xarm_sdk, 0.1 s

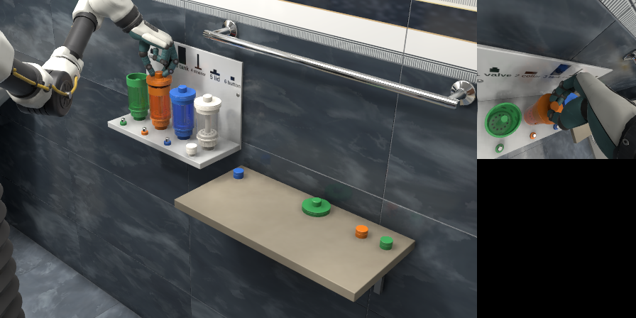R 618 -303 216, 2 0 -100, 38 -93 1, 14, tips 16 32 124, 24 61 125, 7 62 125, -10 43 56, -22 42 51. Base. Camera -832 -798 760, 87 17 -46, 20 -98 2
arm.set_servo_cartesian([617.6, -303.4, 215.7, 179.3, -0.9, 22.3])
arm.set_gripper_position(127)
arm.move_thumb(15.8, 32.3, 123.8)
arm.move_index(23.9, 61.1, 124.7)
arm.move_middle(6.7, 62.2, 124.8)
arm.move_ring(-10.0, 43.1, 55.8)
arm.move_little(-21.7, 41.6, 51.4)
base.move(0.0, 0.0, 0.0)

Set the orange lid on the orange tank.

arm.set_servo_cartesian([617.7, -303.0, 210.3, 179.1, -0.5, 22.3])
arm.set_gripper_position(0)
arm.move_thumb(17.0, 44.7, 119.8)
arm.move_index(22.8, 55.0, 123.0)
arm.move_middle(6.3, 54.7, 121.8)
arm.move_ring(-10.1, 43.4, 55.6)
arm.move_little(-21.1, 40.8, 52.1)
